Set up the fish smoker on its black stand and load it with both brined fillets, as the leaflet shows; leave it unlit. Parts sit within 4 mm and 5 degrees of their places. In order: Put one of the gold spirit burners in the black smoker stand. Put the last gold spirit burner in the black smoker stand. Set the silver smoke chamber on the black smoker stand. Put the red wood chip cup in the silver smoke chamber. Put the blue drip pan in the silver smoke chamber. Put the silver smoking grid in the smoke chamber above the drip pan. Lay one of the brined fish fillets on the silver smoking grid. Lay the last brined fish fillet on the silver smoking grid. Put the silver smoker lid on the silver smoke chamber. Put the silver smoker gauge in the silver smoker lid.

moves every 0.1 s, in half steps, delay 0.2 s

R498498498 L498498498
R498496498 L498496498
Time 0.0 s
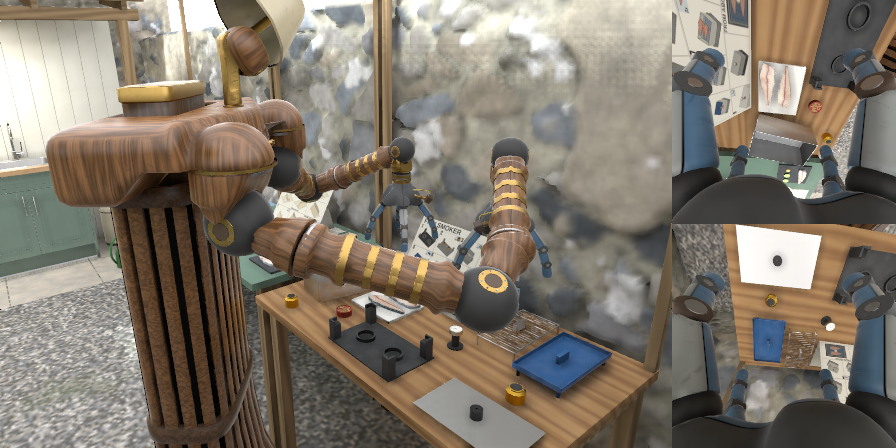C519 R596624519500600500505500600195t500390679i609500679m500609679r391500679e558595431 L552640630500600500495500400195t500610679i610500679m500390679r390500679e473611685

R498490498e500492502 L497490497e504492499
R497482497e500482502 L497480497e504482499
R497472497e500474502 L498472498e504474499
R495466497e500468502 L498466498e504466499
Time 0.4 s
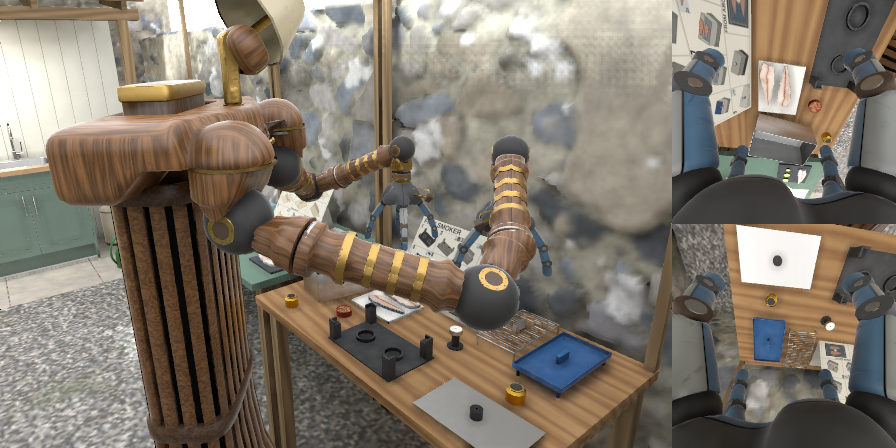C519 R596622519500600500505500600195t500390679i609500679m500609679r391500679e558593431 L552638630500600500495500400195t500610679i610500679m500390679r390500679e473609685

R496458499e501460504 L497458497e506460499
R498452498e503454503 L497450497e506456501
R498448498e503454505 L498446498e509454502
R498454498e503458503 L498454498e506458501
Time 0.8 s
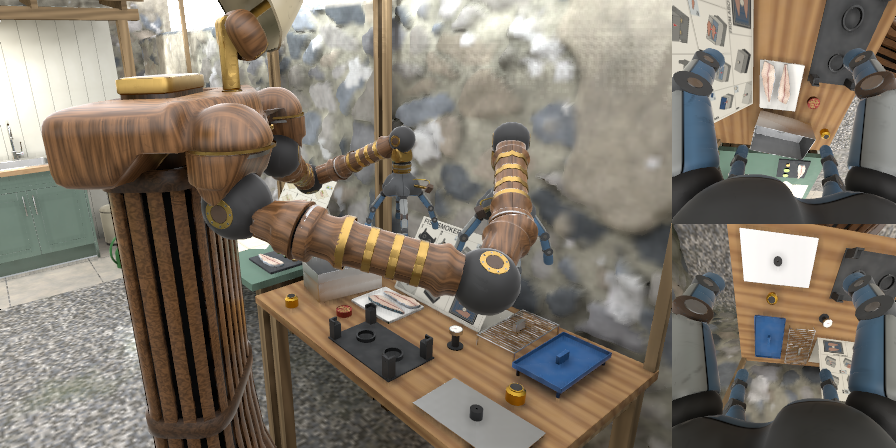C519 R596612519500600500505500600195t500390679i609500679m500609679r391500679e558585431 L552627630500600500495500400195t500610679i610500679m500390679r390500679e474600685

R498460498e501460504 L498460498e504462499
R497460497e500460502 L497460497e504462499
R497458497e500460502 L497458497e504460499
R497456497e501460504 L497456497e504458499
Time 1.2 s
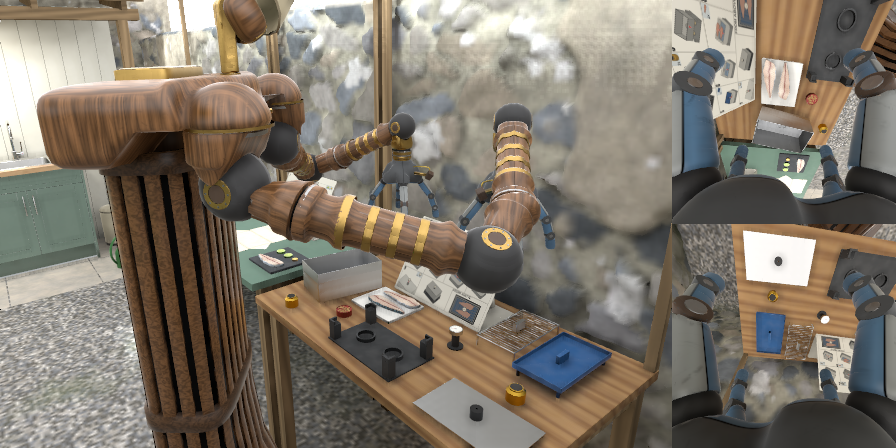C519 R596603519500600500505500600195t500390679i609500679m500609679r391500679e558575431 L552618630500600500495500400195t500610679i610500679m500390679r390500679e474591685

R496456499e501458504 L498456498e504456499
R496456499e501456504 L498456498e504458499
R497456497e500456502 L498454498e506458499
R497454497e500456502 L497452497e506456501
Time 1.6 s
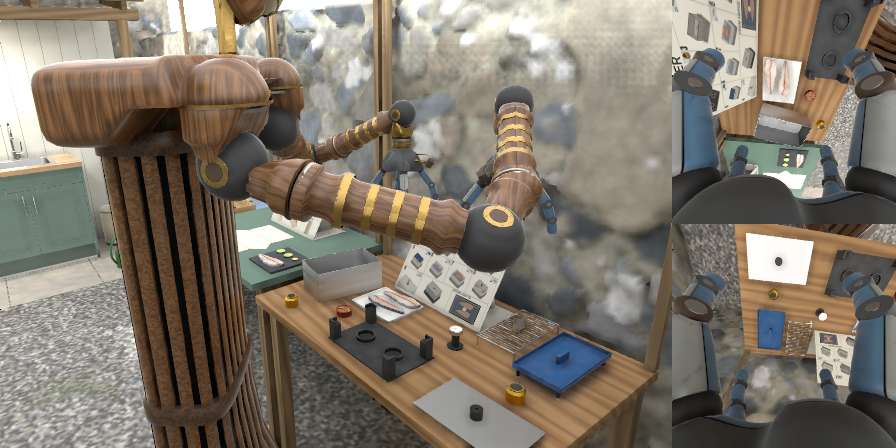C519 R596594519500600500505500600195t500390679i609500679m500609679r391500679e558566431 L552610630500600500495500400195t500610679i610500679m500390679r390500679e474581685

R497456497e501458504 L497456497e504458501
R498460498e501460504 L497460497e504462499
R498460498e501458504 L498458498e504460499
R498456498e501456504 L498456498e504458499
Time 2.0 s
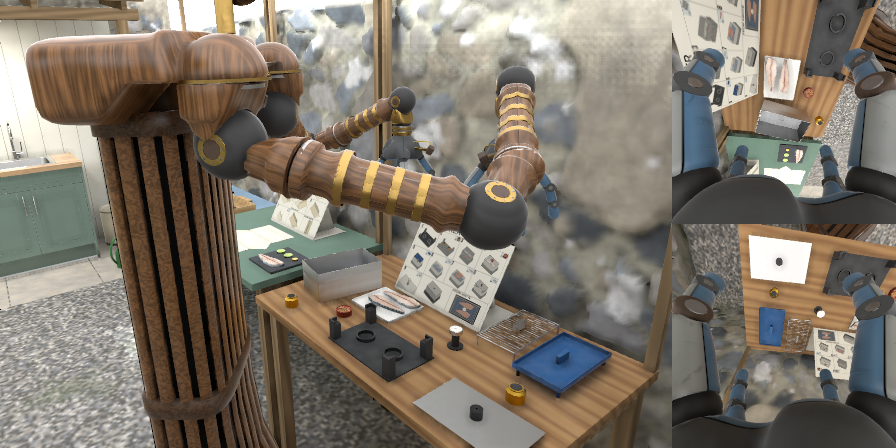C519 R596585519500600500505500600195t500390679i609500679m500609679r391500679e558557431 L552600630500600500495500400195t500610679i610500679m500390679r390500679e474572685

R497454497e500456502 L498456498e504456499
R495456497e500458502 L495456497e504458499
R495458497e500458502 L495456497e504458499
R497456497e501456504 L497454497e506456499
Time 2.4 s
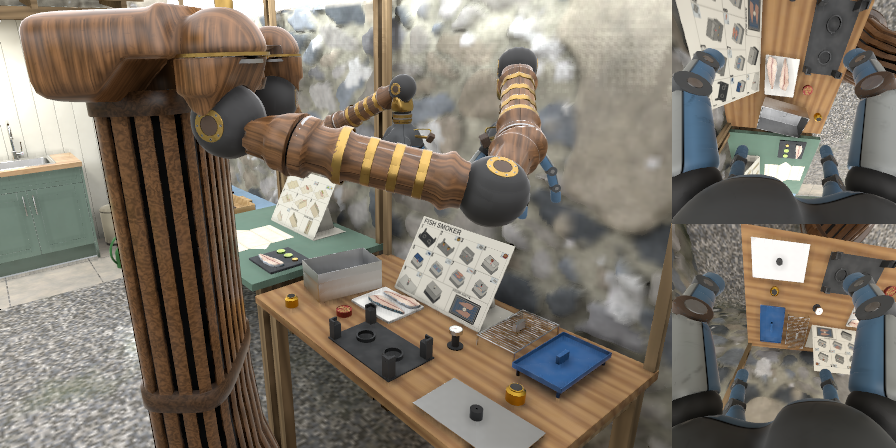C519 R596575519500600500505500600195t500390679i609500679m500609679r391500679e558547431 L552591630500600500495500400195t500610679i610500679m500390679r390500679e474562685

R498454498e501456504 L498454498e506456499
R498454498e501456504 L498454498e506456501
R497458497e501458504 L497458497e506458501
R495460497e500460502 L497458497e506460499
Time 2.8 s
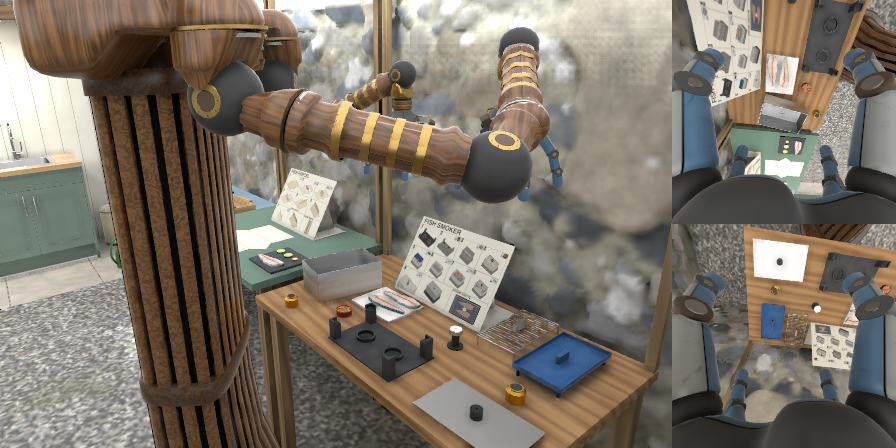C519 R596566519500600500505500600195t500390679i609500679m500609679r391500679e558538431 L552581630500600500495500400195t500610679i610500679m500390679r390500679e474553685

R495458497e501458504 L497458497e506460499
R497460497e501460504 L497460497e504460499
R497466497e500462502 L497466497e502464498
R498476498e500470502 L498474498e502472498
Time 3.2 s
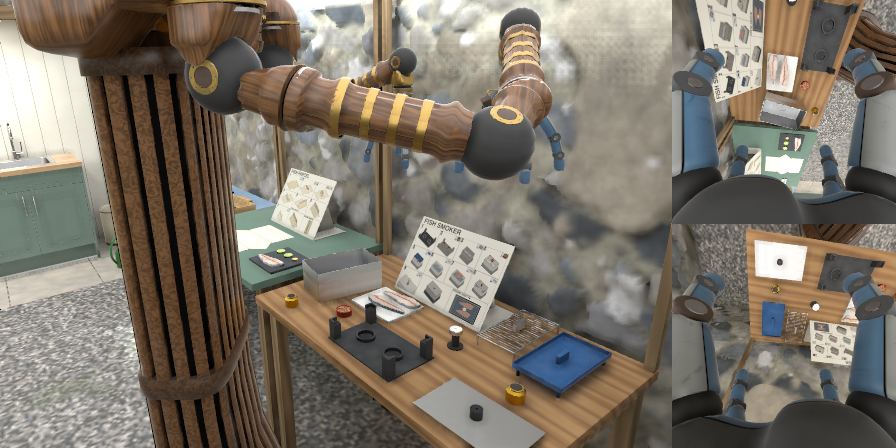C519 R596557519500600500505500600195t500390679i609500679m500609679r391500679e558529431 L552572630500600500495500400195t500610679i610500679m500390679r390500679e474544685

R498484498e501482504 L498484498e503484497
L497492497
hold
hold
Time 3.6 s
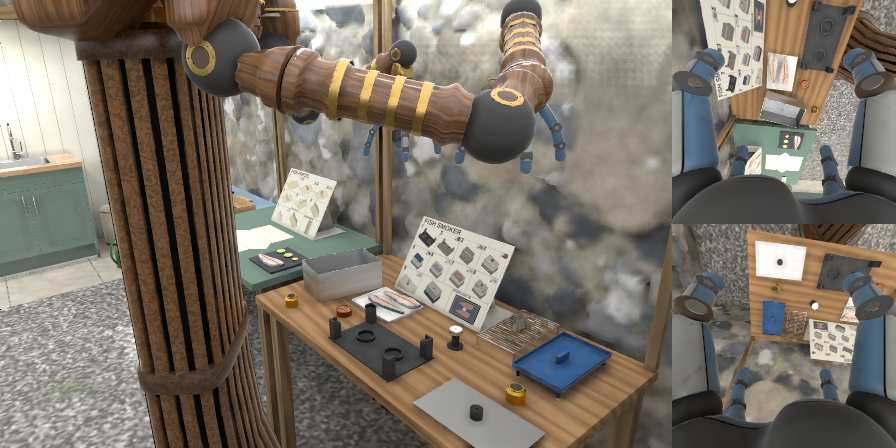C519 R596554519500600500505500600195t500390679i609500679m500609679r391500679e558525431 L552569630500600500495500400195t500610679i610500679m500390679r390500679e473540685

R495496497 L496496499
R495496497
hold
B501500505
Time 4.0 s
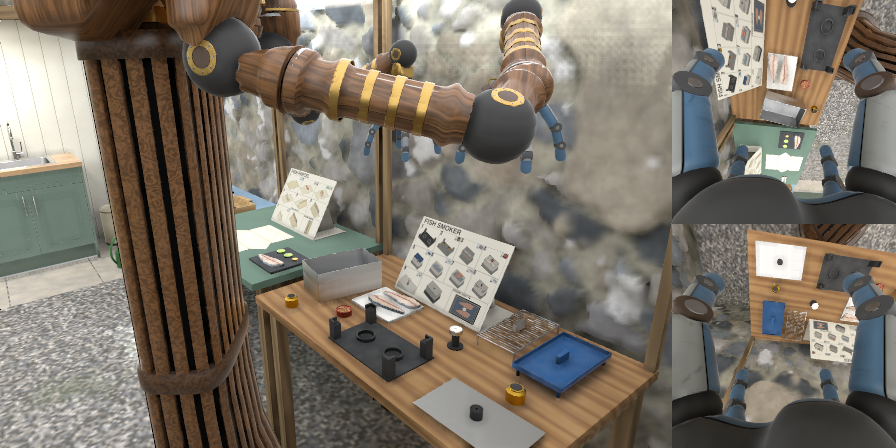C519 R596554519500600500505500600195t500390679i609500679m500609679r391500679e558525431 L552569630500600500495500400195t500610679i610500679m500390679r390500679e473540685

B502500515
B504499527
B506499538
B508500548
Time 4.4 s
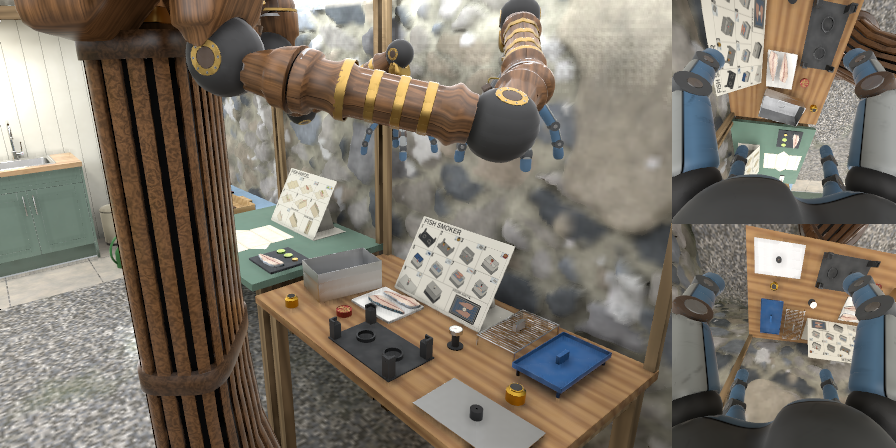C519 R598553528500600500499500600195t500390679i609500679m500609679r391500679e563525436 L546569637500600500501500400195t500610679i610500679m500390679r390500679e467540686

L498498498 B509500556
B510499563
B511499569
B512500574
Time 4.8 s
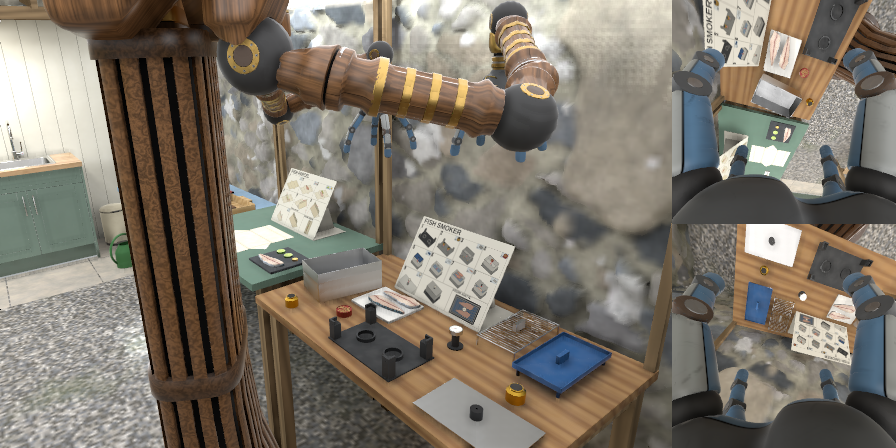C519 R599554553500600500484500599195t500390679i609500679m500609679r391500679e579525459 L531569652500600500517500401195t500610679i610500679m500390679r390500679e443540688

B512500576
B512499577
B512499575
B511500572
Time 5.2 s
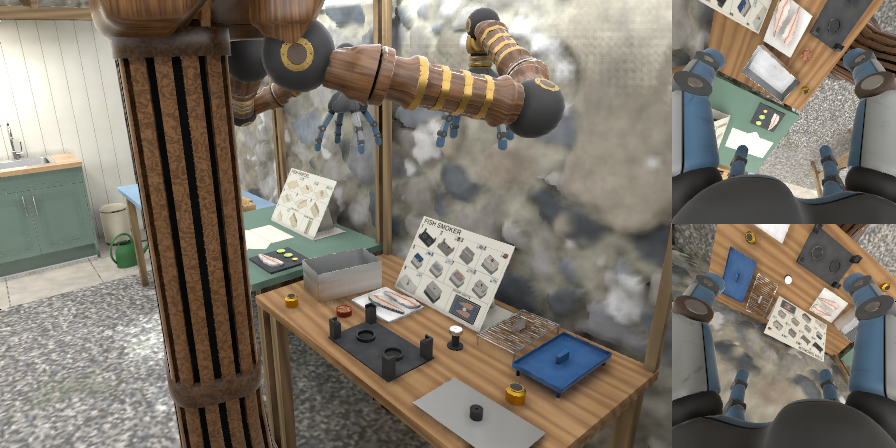C519 R592553589500600500461500592195t500390679i609500679m500609679r391500679e596525493 L504569671500600500539500408195t500610679i610500679m500390679r390500679e409540685

B510500567
B510499560
B509499552
B507500543
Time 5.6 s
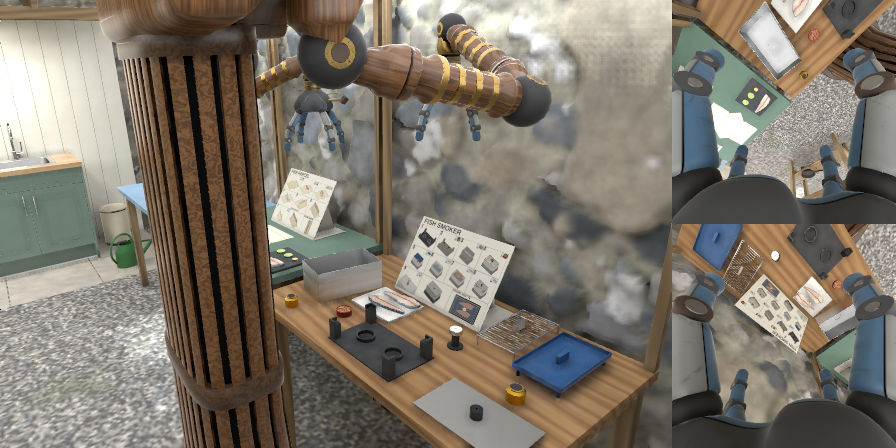C519 R580553620500600499443500582195t500390679i609500679m500609679r391500679e603524526 L476569681500600500557500418195t500610679i610500679m500390679r390500679e381540676

B505500532
B503500521
B501500510
hold
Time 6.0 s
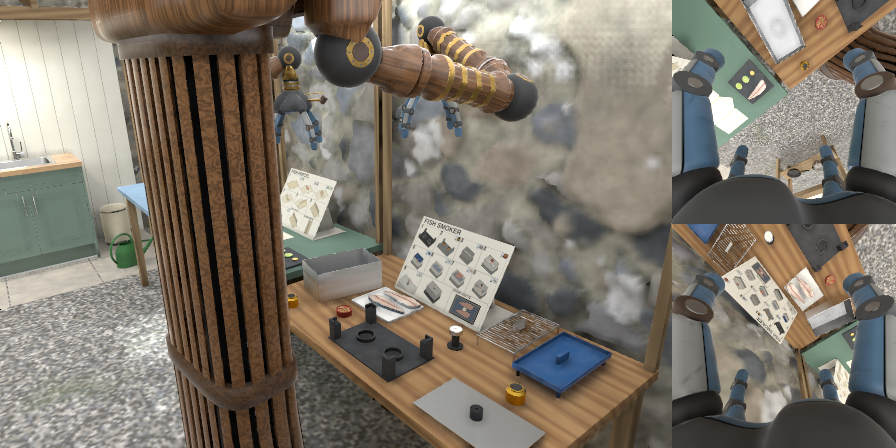C519 R571553634500600499435501576195t500390679i609500679m500609679r391500679e604524544 L462569684500600500566500424195t500610679i610500679m500390679r390500679e368540669

hold
hold
hold
hold
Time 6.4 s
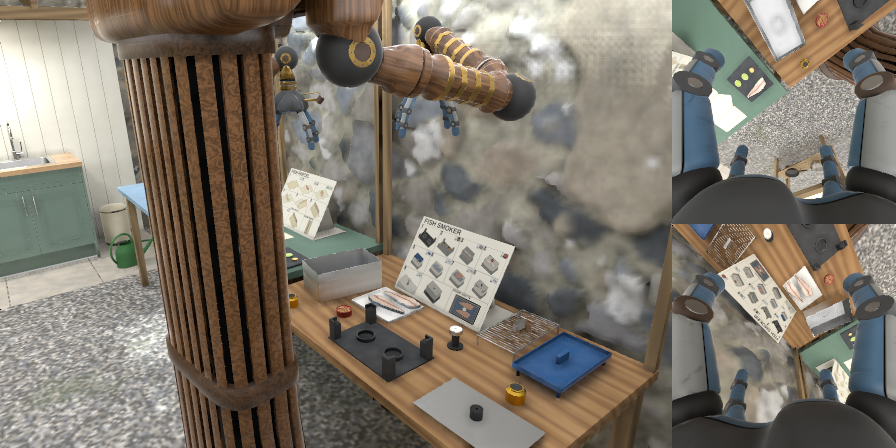C519 R571553634500600500434500575195t500390679i609500679m500609679r391500679e604525544 L462569684500600500566500425195t500610679i610500679m500390679r390500679e367540669

hold
hold
hold
hold
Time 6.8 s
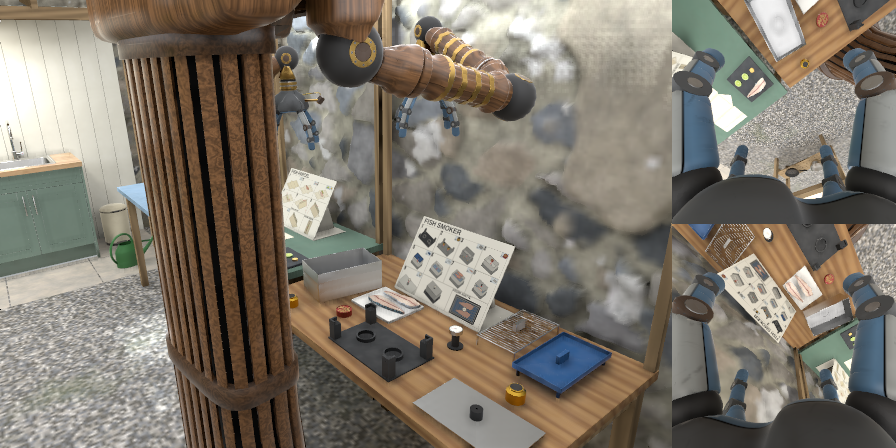C519 R571553635500600500434500575195t500390679i609500679m500609679r391500679e604525544 L461569684500600500566500425195t500610679i610500679m500390679r390500679e367540669

R501508487500502500500t500504500i496500500m500496500r504500500e505498493 L500508492500502500500t500495500i495500500m500505500r505500500
R506520478500504500500t500510500i490500500m500490500r510500500e512496479 L497524488500506500500t500490500i490500500m500510500r510500500
R511536465500506500500t500512500i488500500m500488500r512500500e522492458 L497544484500510500500t500488500i488500500m500512500r512500500
R514550454500508500500t500510500i489500500m500489500r511500500e530480442 L495562479500514500500t500491500i489500500m500511500r511500500
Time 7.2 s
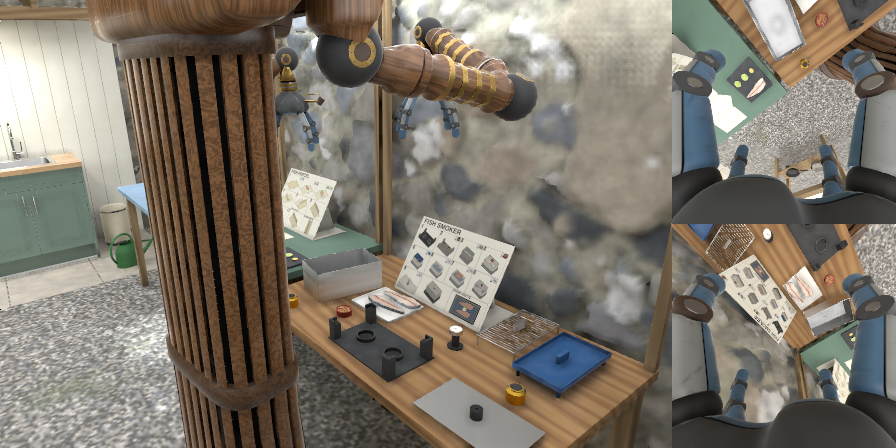C519 R572556633500600500436501576191t500395679i605500679m500605679r395500679e605524542 L461572683500600500564500423190t500605679i605500679m500395679r395500679e367542668

R518566441500510500500t500507500i489500500m500489500r511500500e535474427 L494580473502520500500t500493500i489500500m500511500r511500500
R520574434500514502500t500505500i489500500m500489500r511500500e537464416 L491590469502522500500t500495500i489500500m500511500r511500500
R522578432500514502500t500505500i489500500m500489500r511500500e532464419 L491594469500522500500t500495500i489500500m500511500r511500500
R522578432500514502500t500506500i489500500m500489500r511500500e519498426 L493594469500522500500t500494500i489500500m500511500r511500500
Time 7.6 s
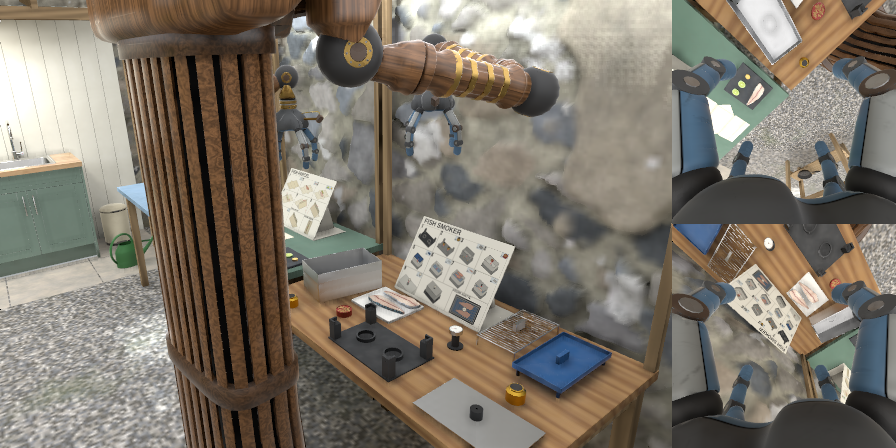C519 R576572620501600500443501582162t500407679i589500679m500589679r411500679e613518526 L460592678500600500551500414162t500593679i589500679m500411679r411500679e363550659

R520578432500514502500t500507500i489500500m500489500r511500500e509532428 L492594471502522500500t500492500i489500500m500511500r511500500
R520580434500514502500t500508500i489500500m500489500r511500500e503542430 L492594473502522498500t500492500i488500500m500511500r511500500
R520580434500514500500t500509500i489500500m500489500r511500500e497548431 L492594471500522498500t500491500i488500500m500512500r512500500e490538453
R520578432500512500500t500509500i489500500m500489500r511500500e493548430 L492594471500522500500t500491500i488500500m500512500r512500500e498550445
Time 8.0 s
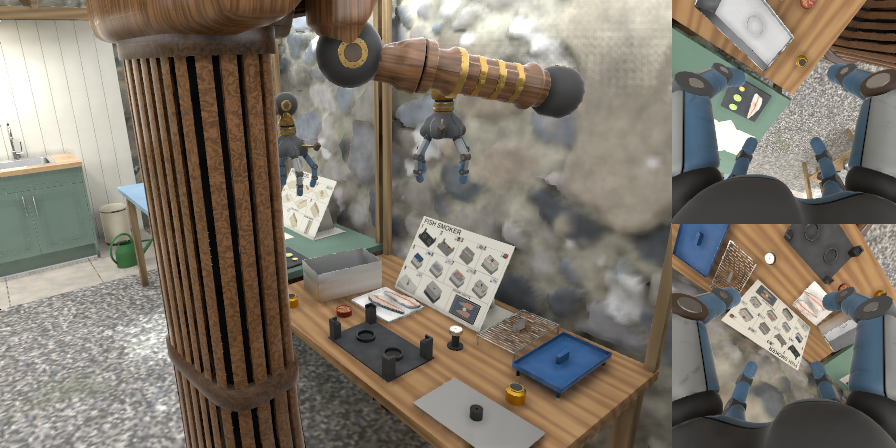C519 R580588607500600500451500587144t500414679i578500679m500578679r422500679e616522509 L459611673500600500537500407143t500585679i578500679m500422679r422500679e358556650

R522578432500512500500t500509500i488500500m500488500r512500500e491546430 L493596469500522500500t500491500i488500500m500512500r512500500e496536456
R522578432500514500500t500509500i488500500m500488500r512500500e489542431 L493594469502522500500t500491500i488500500m500512500r512500500e498534455
R520580432500514500500t500509500i488500500m500488500r512500500e485542432 L492594471502522500500t500491500i488500500m500512500r512500500e501540451
R520578434500514500500t500511500i488500500m500488500r512500500e474556430 L494594471500522498500t500489500i488500500m500512500r512500500e501528465
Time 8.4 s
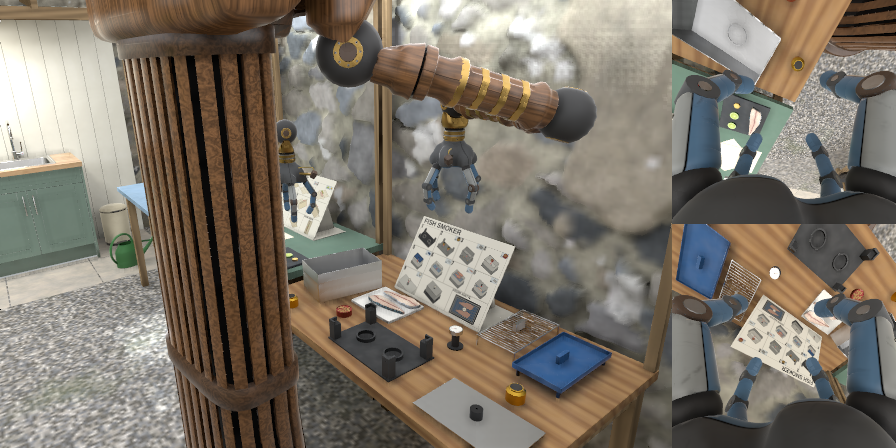C519 R585606593500600500460500592119t500426679i564500679m500564679r436500679e614532492 L457633667500600500520500402119t500574679i564500679m500436679r436500679e357565638

R520578434500514500500t500512500i487500500m500487500r513500500e471558431 L492594471500522500500t500488500i488500500m500512500r512500500e499510484
R520578434500514498500t500512500i487500500m500487500r513500500 L492594471502522500500t500488500i487500500m500513500r513500500e501504494
R520572430500514498500t500512500i494500500m500494500r506500500 L492594473502522498500t500488500i494500500m500506500r506500500e503506495
R521566426500514500500t500513500i494500500m500494500r506500500 L492596473500520498500t500487500i494500500m500506500r506500500e507510496
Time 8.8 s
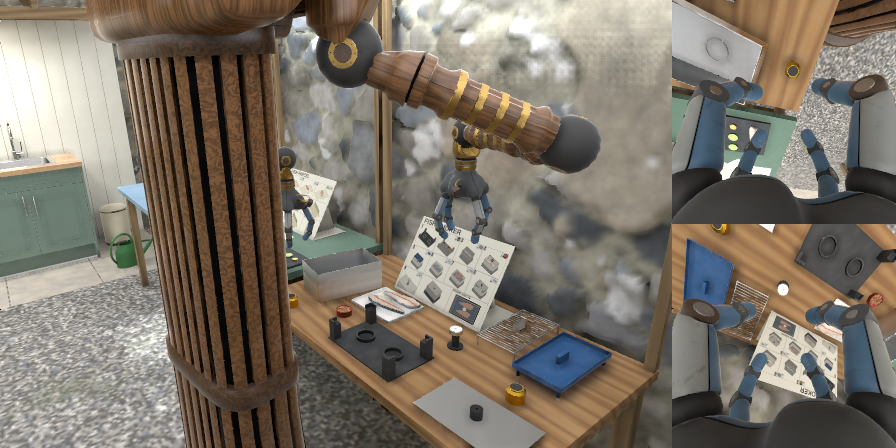C519 R590627576500600500472500596087t500441679i548500679m500548679r452500679e608544476 L455658660500600500501500400087t500559679i548500679m500452679r452500679e356569633

R524560421500516500500t500513500 L492596473500520500500t500487500e514512499
R526556421500516498500t500504499i491500498m500491498r509500498 L493592475500518500500t500496499i492500498m500508498r508500498e516516499
R524558423500516498500t500512495i479500492m500479492r521500492 L496584480500514498500t500488495i479500492m500521492r521500492e518518498
R524564423500516500500t500504499i496500499m500496499r504500499 L495572489502508498500t500496499i496500499m500504499r504500499e518518498
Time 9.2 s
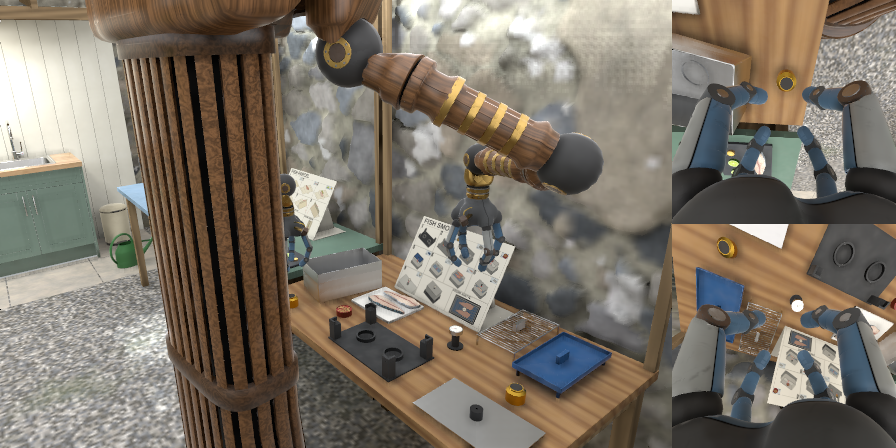C519 R595639562500600500482500598070t500454679i544500679m500544679r456500679e601548459 L454677655499600500487500401070t500546679i543500679m500456679r456500679e359572632

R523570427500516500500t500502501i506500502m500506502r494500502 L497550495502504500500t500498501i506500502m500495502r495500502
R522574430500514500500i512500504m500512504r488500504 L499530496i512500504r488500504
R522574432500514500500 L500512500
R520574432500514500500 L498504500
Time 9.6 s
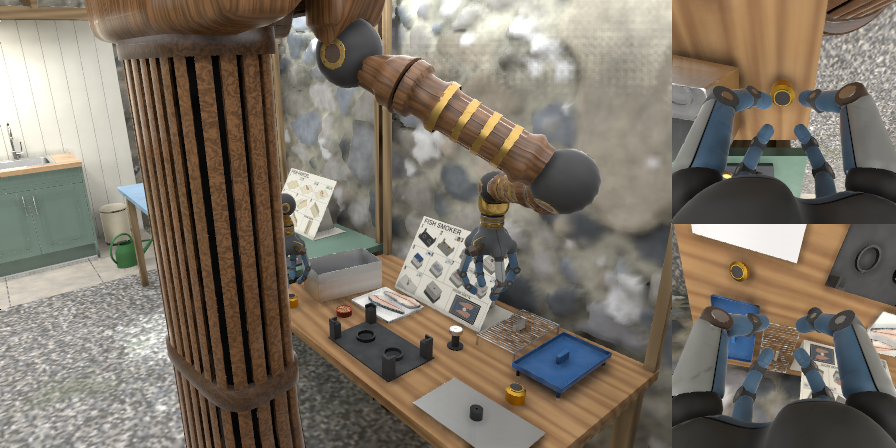C519 R601655545500600500494500600065t500457679i541500678m500541678r459500678e592553446 L454689654500600500483500401064t500543679i541500678m500459678r459500678e362575631

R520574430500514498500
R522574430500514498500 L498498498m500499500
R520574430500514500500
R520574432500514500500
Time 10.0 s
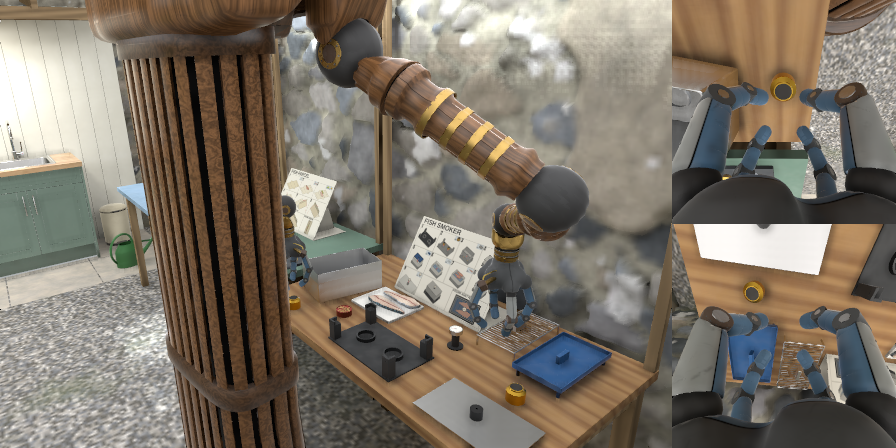C519 R606672530500600500505500600068t500456679i543500679m500544679r456500679e584557438 L454690654500600500483500401067t500544679i543500679m500457679r456500679e362575631

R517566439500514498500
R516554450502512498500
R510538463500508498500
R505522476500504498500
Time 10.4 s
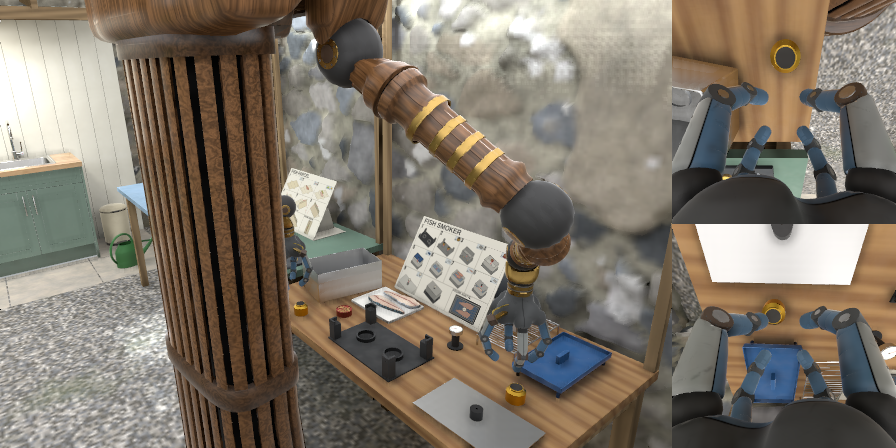C519 R610687517500600501515500599068t500456679i544500679m500544679r456500679e577562434 L454690654500600500483500401068t500544679i543500679m500456679r456500679e362575631

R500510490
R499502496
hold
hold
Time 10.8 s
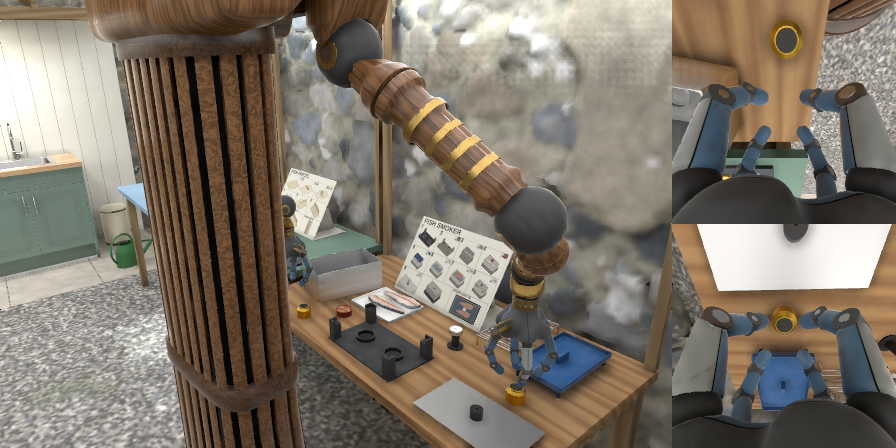C519 R611690514500600500516500599068t500456679i544500679m500544679r456500679e575563434 L454690654500600500483500401068t500544679i543500679m500456679r456500679e362575631

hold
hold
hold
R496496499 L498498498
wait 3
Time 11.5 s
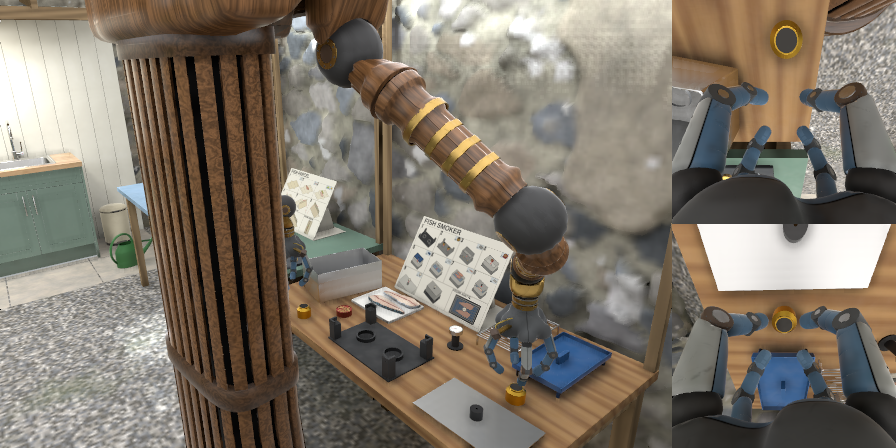C519 R611690514500600500517500599068t500456679i544500679m500544679r456500679e575563433 L454690654500600500483500401068t500544679i543500679m500456679r456500679e362575631

L504502491
L512506479
L522512462
L531518446e524524489
L538524439e530528487
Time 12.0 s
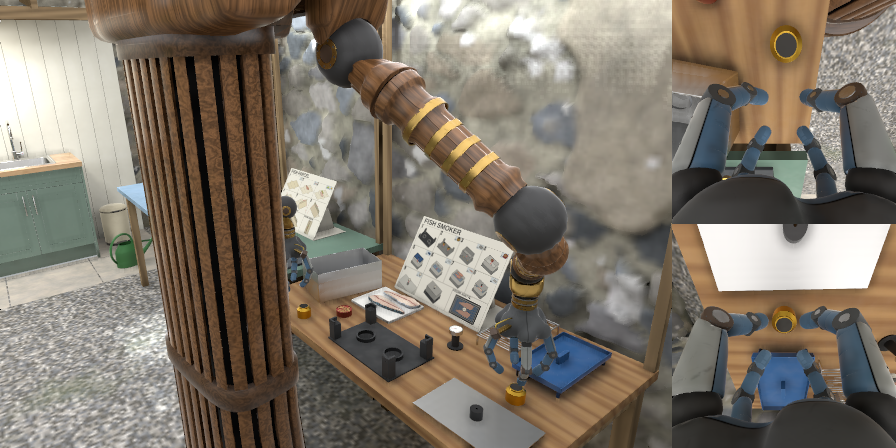C519 R611690514500600500516500599068t500456679i544500679m500544679r456500679e575563434 L457691649500600500483500401068t500544679i543500679m500456679r456500679e364578629

L541530436e535534482
L534538448e533532483
L522542462e528526486
L510540479
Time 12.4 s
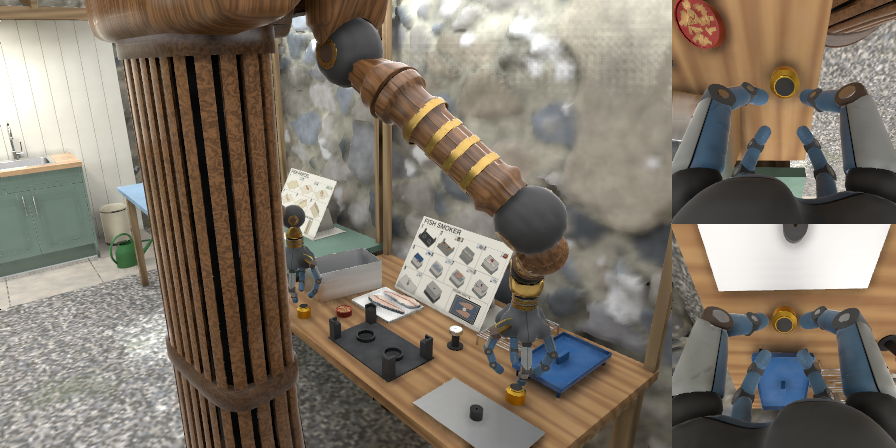C519 R611690514500600500516500599068t500456679i544500679m500544679r456500679e575563434 L465698637500600501483501401068t500544679i543500679m500456679r456500679e371584626

R498498500 L503534493500500498500
L498522498
L498512498
L498506498
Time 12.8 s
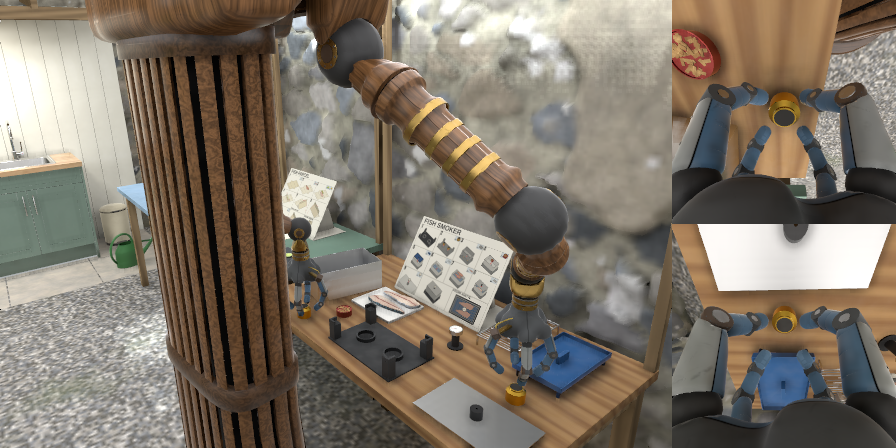C519 R611690514500600500516500599068t500456679i544500679m500544679r456500679e575563434 L467705634500600500483500401068t500544679i543500679m500456679r456500679e375588624

hold
hold
Lt500497500i498500500m500503500r502500500
Lt500491500i492500500m500509500r508500500
Lt500488500i489500500m500512500r512500500
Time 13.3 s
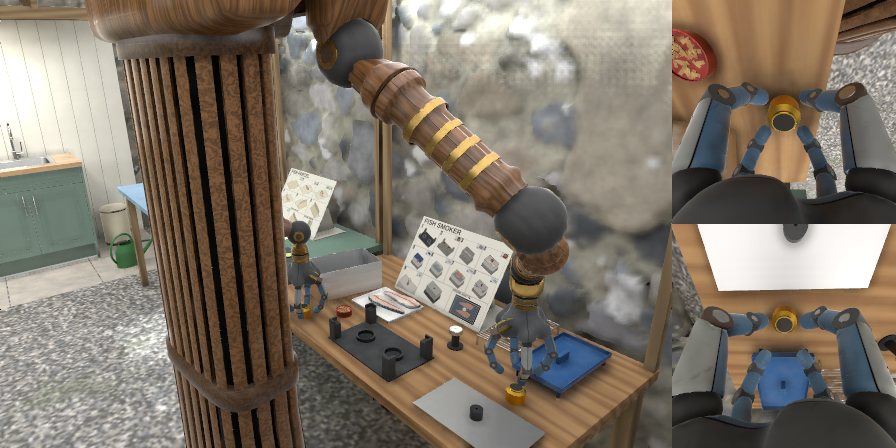C519 R611690514500600500516500599068t500456679i544500679m500544679r456500679e575563434 L467706634500600500483500401068t500544679i543500679m500456679r456500679e375588624

L498500500t500488500i488500500m500512500r512500500
Lt500495500i490500500m500506500r510500500
Lt500500499i495500500m500501500r502500500
Lt500493497i492500496m500511495r509500496
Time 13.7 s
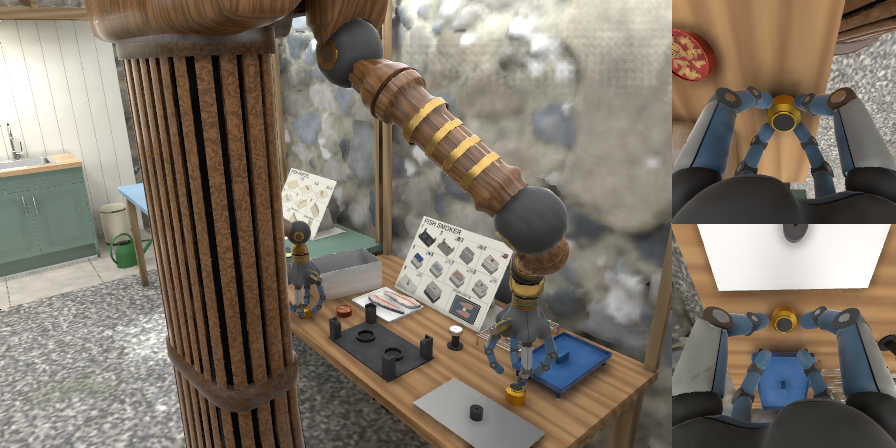C519 R611690514500600500516500599068t500456679i544500679m500544679r456500679e575563434 L467706634500600500483500401046t500532680i533500679m500467680r467500680e375588624

Lt500481491i476500487m500527486r525500486
Lt500472485i464500477m500539476r538500476
Lt500470483i461500474m500542473r541500474
Lt500470482i459500473m500543472r542500473
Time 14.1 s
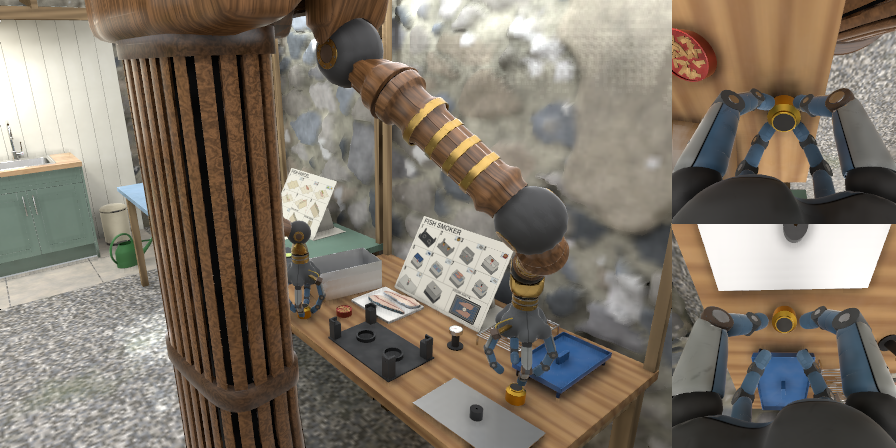C519 R611690514500600500516500599068t500456679i544500679m500544679r456500679e575563434 L467707634500600500483500401043t500531679i531500679m500468679r468500679e375588624

Lt500469481i458501472m500544470r543500471
hold
Lm500545470
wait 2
L498488498
L501476496
